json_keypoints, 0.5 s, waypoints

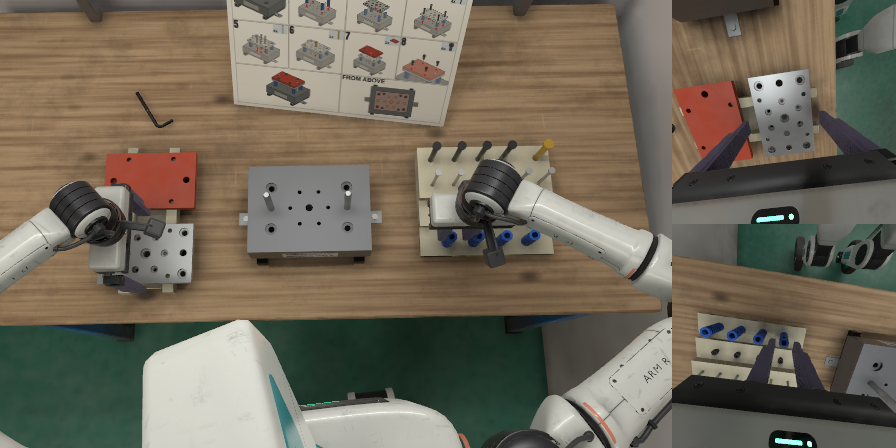R 396 -286 86, 0 0 -100, 10 100 0, 32. L 434 269 65, 0 0 -100, -100 9 0, 128. Base. Camera 178 -46 1104, 25 -3 -97, -12 -99 1
{"right": {"points": [395.6, -286.1, 205.9, 393.0, -311.9, 85.8, 398.0, -259.9, 85.9]}, "left": {"points": [434.4, 268.8, 185.2, 360.2, 276.2, 65.6, 507.5, 262.4, 64.8]}, "base": [0.0, 0.0, 0.000]}

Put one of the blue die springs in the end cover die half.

{"right": {"points": [393.7, -286.6, 176.5, 391.1, -312.3, 56.5, 396.1, -260.3, 56.6]}, "left": {"points": [434.2, 268.4, 185.1, 360.0, 275.9, 65.5, 507.3, 261.8, 64.8]}}
